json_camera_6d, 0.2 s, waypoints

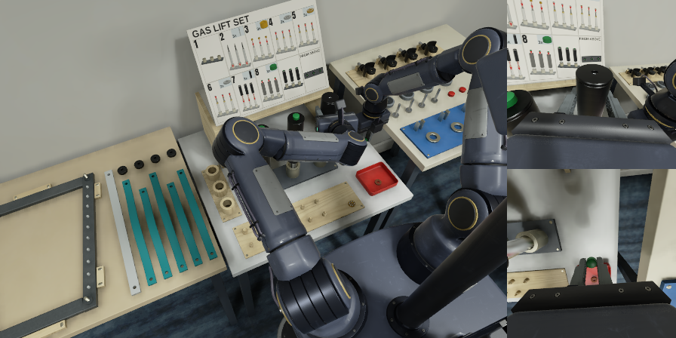R 379 -102 1215, 6 59 80, 92 -35 19, 19. L 226 -182 1086, -9 -59 81, 99 -12 2, 50. Base. Camera 1051, -5 -59 -81
{"right": {"position": [0.379, -0.102, 1.215], "rotation": [-0.396, -0.726, 0.563, 0.917, -0.350, 0.194], "gripper": 0.019}, "left": {"position": [0.226, -0.182, 1.086], "rotation": [-0.081, -0.802, -0.591, 0.993, -0.117, 0.022], "gripper": 0.050}, "base": [0.000, 0.000, 0.000]}

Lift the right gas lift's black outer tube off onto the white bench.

{"right": {"position": [0.391, -0.073, 1.255], "rotation": [-0.383, -0.733, 0.562, 0.922, -0.337, 0.189], "gripper": 0.000}, "left": {"position": [0.223, -0.210, 1.049], "rotation": [-0.083, -0.799, -0.595, 0.993, -0.119, 0.022], "gripper": 0.039}, "base": [0.000, 0.000, 0.000]}
